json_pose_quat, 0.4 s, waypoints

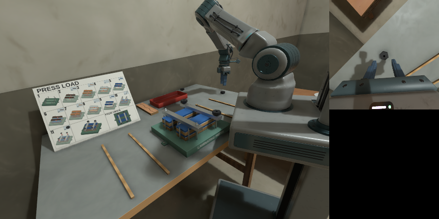R 287 -459 82, 0 1 -100, -45 89 1, 43. Base. Camera 139 666 404, 46 -78 -42, -88 -46 -10
{"arm": {"position": [0.287, -0.459, 0.082], "rotation": [0.000, 0.231, -0.973, -0.003], "gripper": 0.043}, "base": [0.000, 0.000, 0.000]}

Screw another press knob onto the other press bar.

{"arm": {"position": [0.287, -0.458, 0.020], "rotation": [0.000, 0.295, -0.956, -0.003]}}
